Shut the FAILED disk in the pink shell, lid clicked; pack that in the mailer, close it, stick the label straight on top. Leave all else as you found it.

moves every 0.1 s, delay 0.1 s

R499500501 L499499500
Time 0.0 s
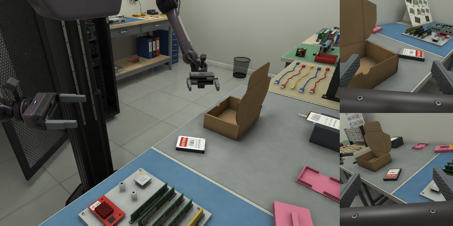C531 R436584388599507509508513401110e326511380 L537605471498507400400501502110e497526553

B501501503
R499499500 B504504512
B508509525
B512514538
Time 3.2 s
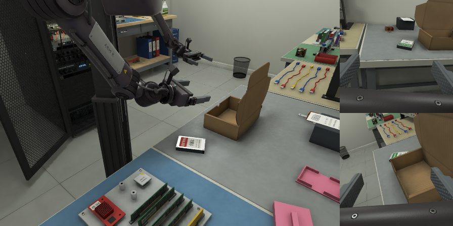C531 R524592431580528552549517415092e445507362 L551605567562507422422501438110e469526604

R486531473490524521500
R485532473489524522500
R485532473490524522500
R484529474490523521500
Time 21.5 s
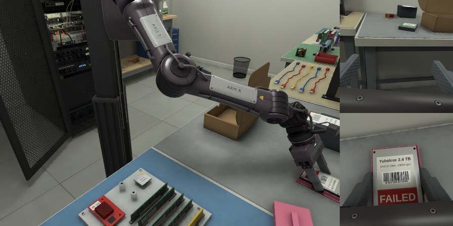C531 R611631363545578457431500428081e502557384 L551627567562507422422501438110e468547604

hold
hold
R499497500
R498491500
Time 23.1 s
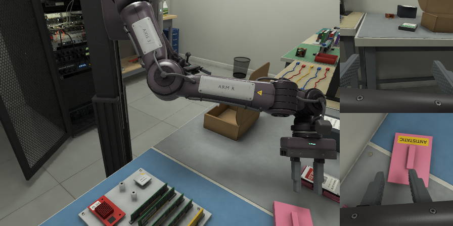C531 R578614337488581442402500521036e497560385 L551626567562507422422501438110e468547604

R484496489500513500500
R493498496499505500500
hold
R499499500500500500500
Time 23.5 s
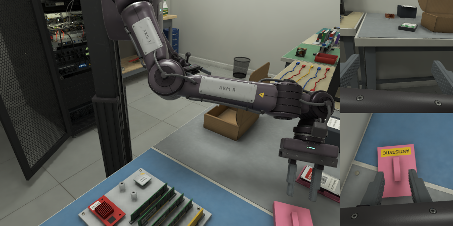C531 R574613334481581444405500532036e497560385 L551627567562507422422501438110e468547604

hold
hold
R498504497
R497509494
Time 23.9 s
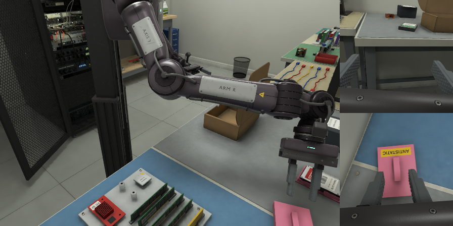C531 R574614333481581444405500532036e497560384 L551627567562507422422501438110e468547604

R496514491
R496516489500500500500
R496518490
R497518492
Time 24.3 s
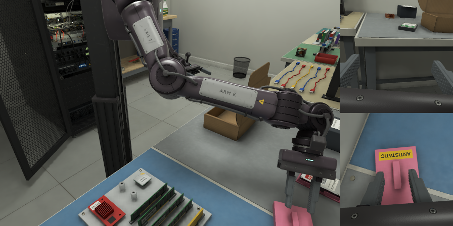C531 R573621329481581444405500532036e498559384 L551627567562507422422501438110e468547604

R497515495
R498512497
R499509499
R499506499
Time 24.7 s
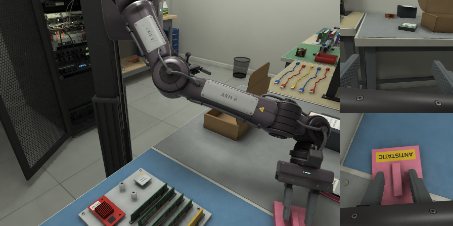C531 R572627328481581444405500532036e500558384 L551627567562507422422501438110e468547604

R499503499
hold
R498500501
R498500501500500500471
R498500500
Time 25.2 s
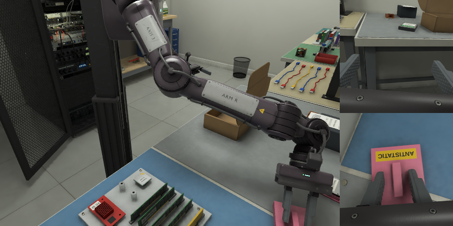C531 R572628328481581444405500532036e500558384 L551627567562507422422501438110e468547604

hold
hold
hold
hold
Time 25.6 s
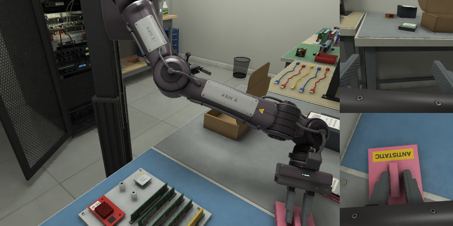C531 R572628328481581444405500532013e500558384 L551627567562507422422501438110e468547604

hold
hold
R499494500
R499488500500499500500
R501481502500496500500
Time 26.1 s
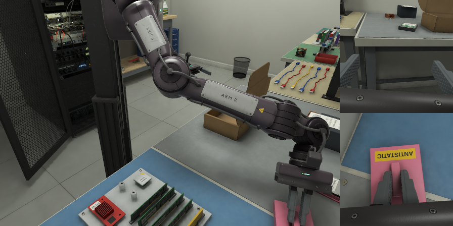C531 R572624328482581444405500531013e499558384 L552627567562507422422501438110e468547604

R504478506500492500500
R508479512500485500500e485507499
R512481518500477500500e481508498
R516485523500471500500
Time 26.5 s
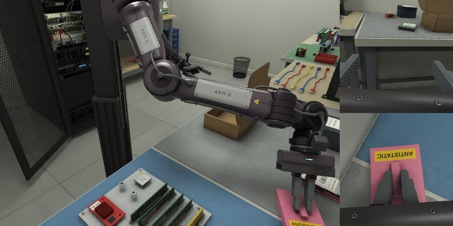C531 R577616334498581441400500504013e492561383 L551627567562507422422501438110e468547604

R519487525500468500500
R521491528501466500500
R521493529501466500500
R521496528500468500500
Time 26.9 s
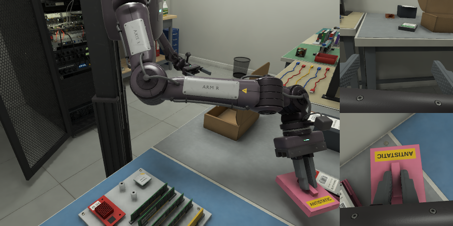C531 R585612345523581446408500460013e484561380 L551626567562507422422501438110e468547604

R520497525500471500500
R517499520501476500500
R513499514501482499500
R506500508500491499500
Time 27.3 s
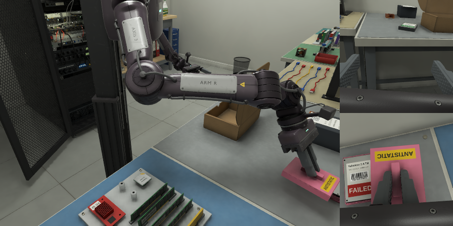C531 R593612354541581458429500430013e483559377 L551627567562507422422501438110e468547604

R501499502500497500500
hold
hold
R504502503
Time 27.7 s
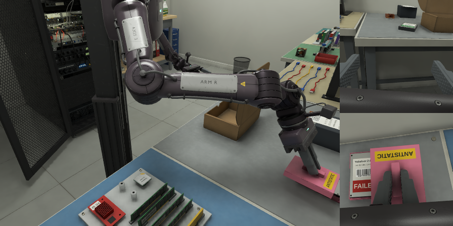C531 R594612354542581459431500428013e483558377 L551627567562507422422501438110e468547604

R511505507
R519508510
R523511512
R524512514500501499500
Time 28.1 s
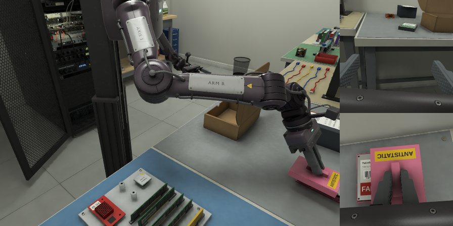C531 R602616358542581459431500428013e491559380 L551627567562507422422501438110e468547604

R523511514
R518510510
R512509506
R505508503
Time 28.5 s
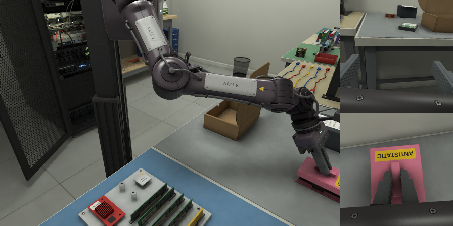C531 R610621363542581459430500428013e499558384 L552627567562507422422501438110e468547604

R501507501
R498507500
R498507500
R499506500
